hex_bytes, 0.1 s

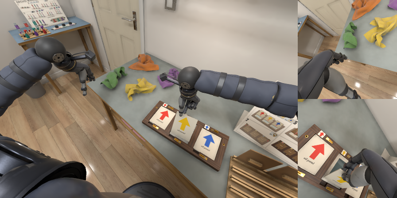R 156 478 330, -11 92 -38, 56 38 74, 0, tips 15 40 124, 23 53 125, 7 53 125, -10 43 56, -22 42 51. L -279 388 423, 1 99 -16, 6 -16 -99, 96, tips 15 12 123, 21 -106 124, 4 -106 125, -13 -107 122, -28 -104 102. Base. Camera 615, 0 75 66, 100 0 0

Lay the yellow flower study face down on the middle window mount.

81A7FD807800800800FE6800800800800800800800800800800800800800800800800800800800800800000800800800800800800800800800800800800800800800800800800
